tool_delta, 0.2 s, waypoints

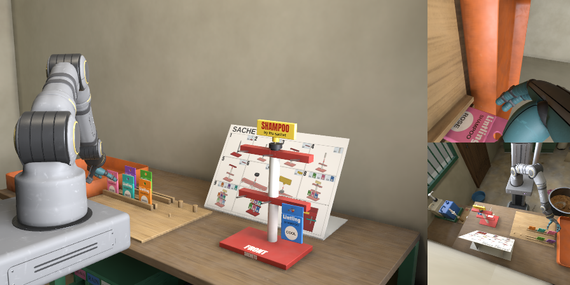R -366 398 1399, 48 67 57, -77 0 64, 68, tips 12 -1 104, 18 79 105, 4 79 105. Base. Camera 481, 0 19 98, 100 -1 0

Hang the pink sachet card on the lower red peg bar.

R500500519500500500501t500500500i500500500m500500500 B500500500
